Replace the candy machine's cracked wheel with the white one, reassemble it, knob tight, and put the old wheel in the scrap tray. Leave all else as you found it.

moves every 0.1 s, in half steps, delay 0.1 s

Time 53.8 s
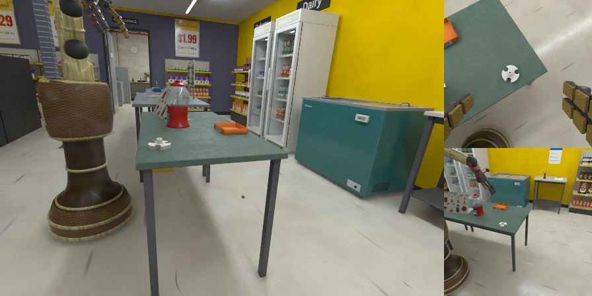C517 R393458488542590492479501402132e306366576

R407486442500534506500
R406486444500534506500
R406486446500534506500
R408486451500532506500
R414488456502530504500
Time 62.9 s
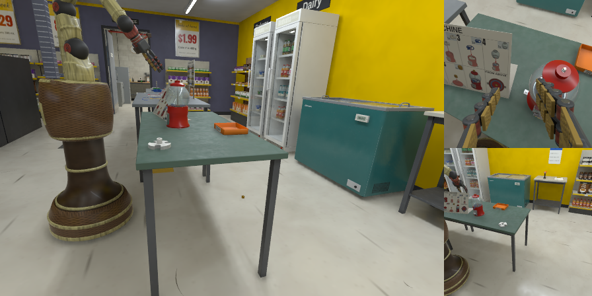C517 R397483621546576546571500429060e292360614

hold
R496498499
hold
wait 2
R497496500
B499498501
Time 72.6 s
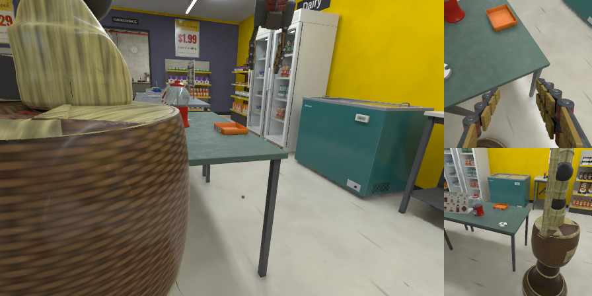C517 R535483430503576564600500495060e459360354

B517434536
B517433536
B518432537
B518430538
B518429539
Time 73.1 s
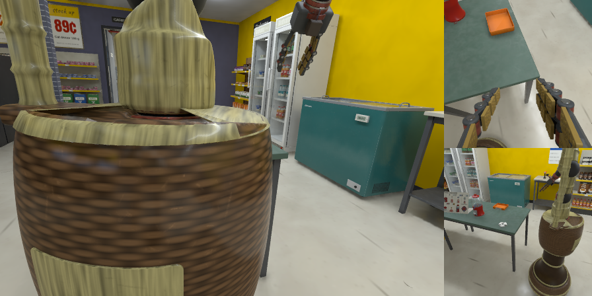C517 R559483444494576564600500509060e494360359

B519429539
B519428539
B519427540
B519427540
B519426540
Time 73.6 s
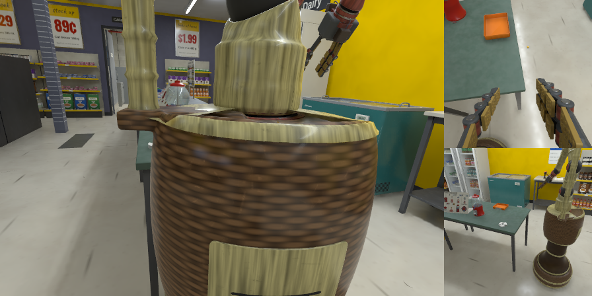C517 R583483463485576563597500524060e531360369

B519426540
B519427541
B519427541
B519427540
B519427539
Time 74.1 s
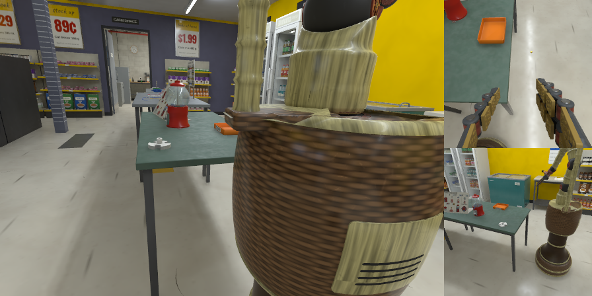C517 R604483486475576560592500539060e567360385

B518428539
B518429539
B518430539
B518431538
B518432537
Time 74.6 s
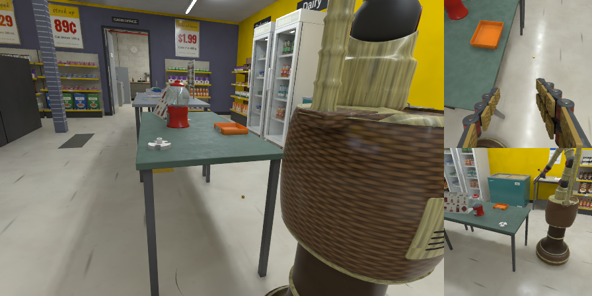C517 R621483511466576555585500552060e600360406

B517433536
B516435535
B516437535
B516438534
B515440533
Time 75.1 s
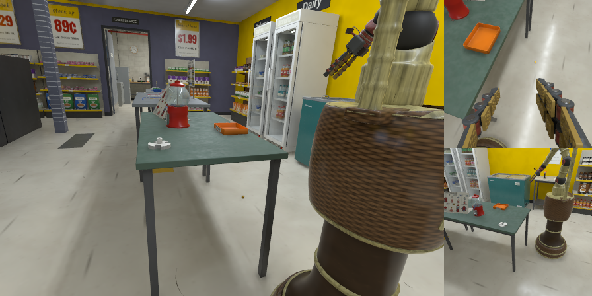C517 R633483536459576550577500563060e626360429

B514442531
B514444530
B514447529
B513449528
B512452527
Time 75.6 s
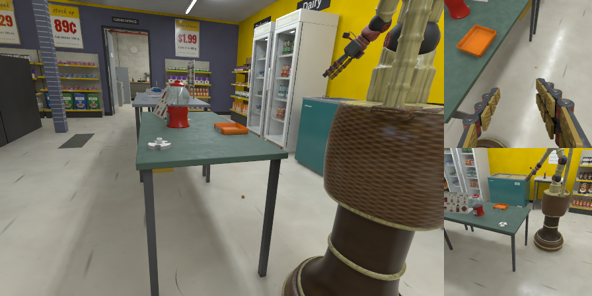C517 R640483559454576545570500572060e647360452

B511454525
B510457523
B510460522
B509463521
B508465519
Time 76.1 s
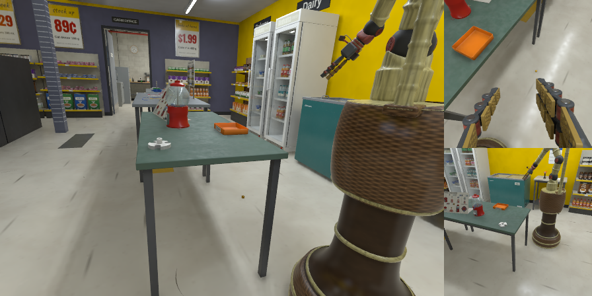C517 R644483577450576541563500578060e661360472

B508468517
B507472515
B506475514
B505478512
B504481510
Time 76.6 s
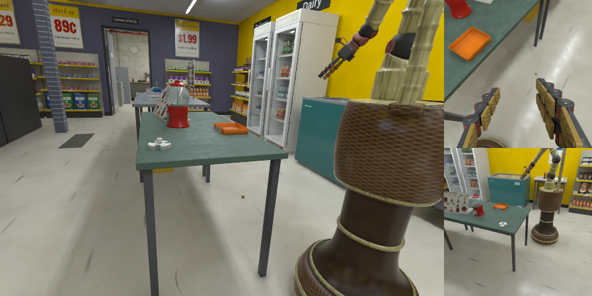C517 R645483589447576537558500582060e669360486

B503484508
B503488507
B502491505
B501494503
hold
